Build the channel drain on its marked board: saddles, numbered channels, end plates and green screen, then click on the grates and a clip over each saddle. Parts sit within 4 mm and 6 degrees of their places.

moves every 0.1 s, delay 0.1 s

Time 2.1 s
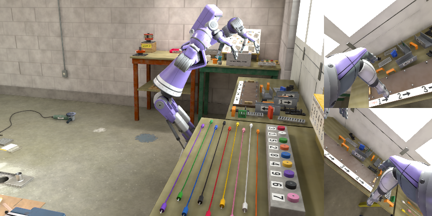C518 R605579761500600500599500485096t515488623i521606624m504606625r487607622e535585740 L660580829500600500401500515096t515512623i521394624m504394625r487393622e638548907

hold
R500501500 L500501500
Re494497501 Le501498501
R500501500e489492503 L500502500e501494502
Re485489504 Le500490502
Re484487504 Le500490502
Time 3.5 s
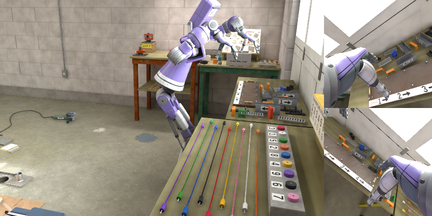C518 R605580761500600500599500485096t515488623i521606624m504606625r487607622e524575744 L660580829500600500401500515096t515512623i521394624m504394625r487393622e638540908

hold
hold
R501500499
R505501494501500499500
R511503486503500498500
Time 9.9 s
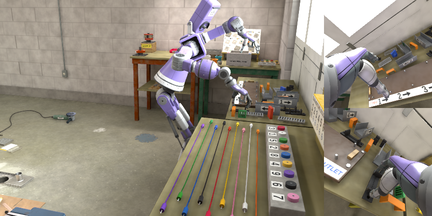C518 R620643710500600500596500471065t515508625i524588625m506588625r490540565e528584743 L660580829500600500401500515096t515512623i524395624m506394625r490460566e638540908

R506478509t501520498i499490500r500500497
R513477518t501520498i499489500m500488499r500500497
R520481529
R525489536t500520498r500500497 L500500500
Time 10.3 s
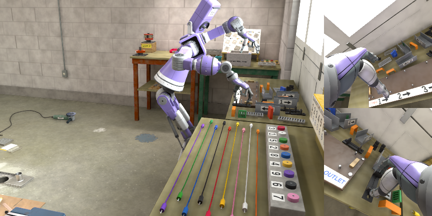C518 R625634717500600499596500471064t516509625i523588626m506587626r490540561e529583742 L660580829500600500401500515096t515512623i524395624m506394625r490460566e638540908

R527495539
R527499539m500489498r500501497
R526500537
R522500533
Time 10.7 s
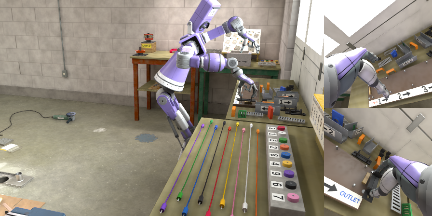C518 R636633733500600499596500471064t515509625i523587626m506587626r490541558e538580740 L660580829500600500401500515096t515512623i524395624m506394625r490460566e638540908

R518500526i500490500r500501498
R511500516
R505500507
hold
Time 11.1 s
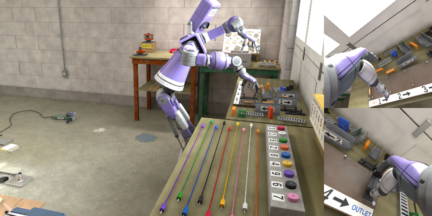C518 R641633741500600499596500471064t515509625i524587626m507587625r490542556e543577739 L660580829500600500401500515096t515512623i524395624m506394625r490460566e638540908

hold
R499502500500501500500
R498505500
R499508500
R499509500
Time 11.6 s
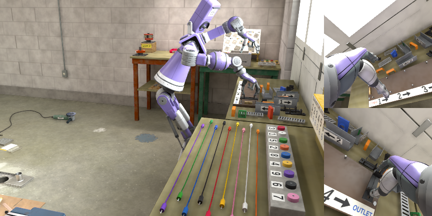C518 R641635741500600499596500471064t515509625i524587626m507587625r490542556e543577739 L660580829500600500401500515096t515512623i524395624m506394625r490460566e638540908

R500510500
R500511500
R500511500
R500509500
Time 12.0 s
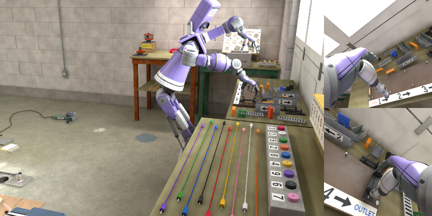C518 R641639741500600499596500471064t515509625i524587626m507587625r490542556e544577739 L660580829500600500401500515096t515512623i524395624m506394625r490460566e638540908

R500505500
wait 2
R500501500t500511499i499495500m500495499r500501500
R500500500t501500500i500500501m500499500r500500499
Rt500499500i500501500m500501500r500499500
R500499500t500499500i500502500m500502500r500499500
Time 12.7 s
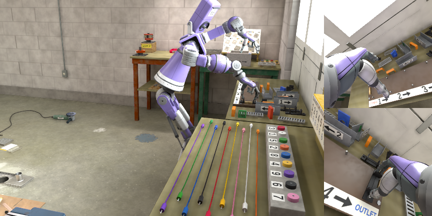C518 R641640741500600499596500471068t515506625i524589626m507589625r490542556e544577739 L660580829500600500401500515096t515512623i524395624m506394625r490460566e638540908

Rt500499500i500502499m500502500
R500498500t500498500i500503500m500503500
R500491500t500492500i500506500m500506500r500499504
R500482500t500493500i500504500r500499505
R500475500r500499505
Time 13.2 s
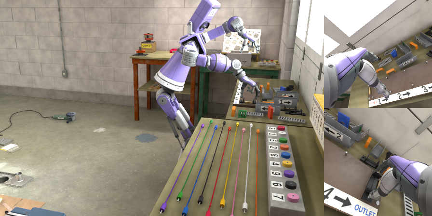C518 R641637741500600499596500471079t515500625i524594626m507594625r490541559e543577739 L660580829500600500401500515096t515512623i524395624m506394625r490460566e638540908

R500473500i500501500r500499506
R500482500499500501500r500500505
R500493500r500500504
R500499500
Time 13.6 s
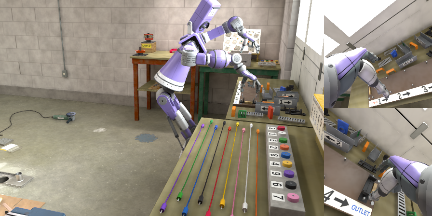C518 R641629741499600499596500471082t515499625i524595626m507595625r490540565e543577739 L660580829500600500401500515096t515512623i524395624m506394625r490460566e638540908

hold
hold
B501498499
B502494498
B504490497
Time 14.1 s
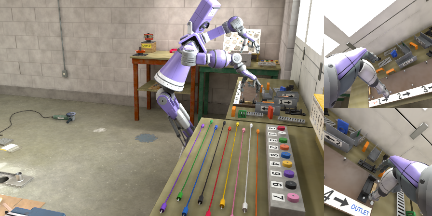C518 R641629740499600498595500470082t515499625i524595626m507595625r490540566e543577738 L660580828500600500401500515096t515512623i524395624m506394625r490460566e638540907

B506486497
B507481495
B508477494
B510474493
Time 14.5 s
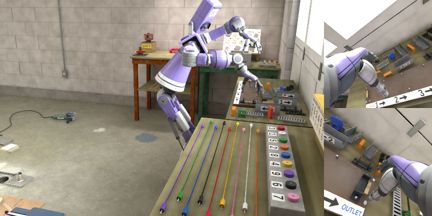C518 R641629731499600498595500469082t515499625i524595626m507595625r490540566e543577730 L661580819500600500401500517096t515512623i524395624m506394625r490460566e640540898

B511472493
B512468491
B513466491
B514464490
